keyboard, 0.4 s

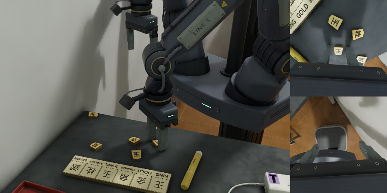R -14 318 896, 0 100 0, -61 0 79, 110. L 28 454 591, 0 100 0, -49 0 87, 39. Camera 469, 0 48 88, 100 1 0

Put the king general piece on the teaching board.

L> x19
